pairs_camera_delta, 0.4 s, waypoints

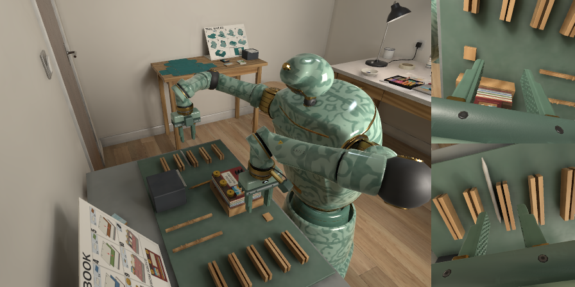R -117 -25 1125, 3 84 54, 90 -25 34, 38. L 122 177 770, 2 83 55, -92 24 -32, 50. Base. Camera 699, -2 -84 -54

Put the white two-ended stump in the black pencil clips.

R: position x=-31 y=+38 z=+57 rotation rx=-0.1 ry=-0.3 rz=+0.5 | L: position x=+0 y=+1 z=+0 rotation rx=+0.0 ry=+0.0 rz=+0.0 | base forward=+0 left=+0 turn_left=+0.0
